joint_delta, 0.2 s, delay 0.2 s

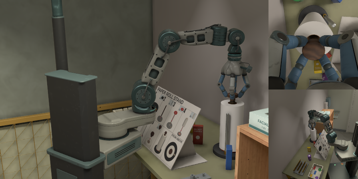R joints 25 29 18 77 0 85 -163, 449 -399 290, 0 0 -100, -33 94 0, 39, tips 0 -29 156, 30 0 157, 0 30 157, -29 0 157. Torso joints 590. Base. Camera -1121 -1092 808, 75 60 -28, 62 -78 -3

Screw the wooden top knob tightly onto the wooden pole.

R469543513488494500822485t500527486i459500473m500457472r541500473 B500500500
